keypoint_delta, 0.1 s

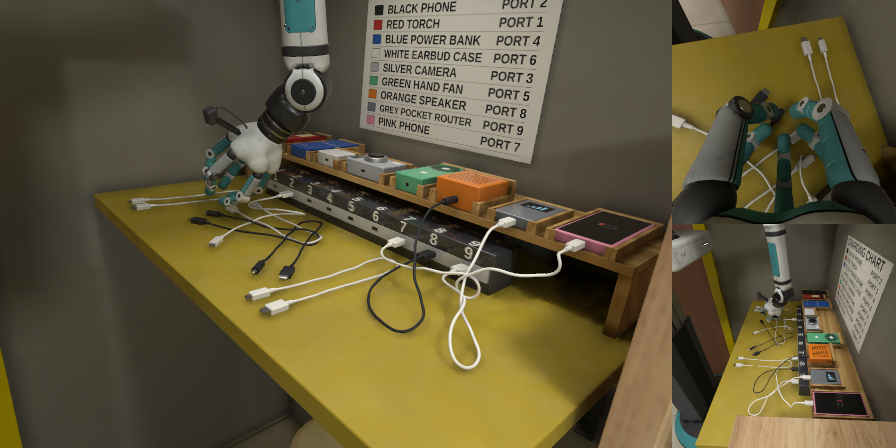R -200 241 832, -62 76 18, 48 20 85, 33, tips 0 -24 147, 23 -7 146, 15 20 146, -14 19 147, -23 -8 146. Base. Camera 300, 2 34 94, 100 -5 0

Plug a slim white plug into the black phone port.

R497503494501500511506500508t500500500i500500500m500500500r500500500l500500500 B500500500
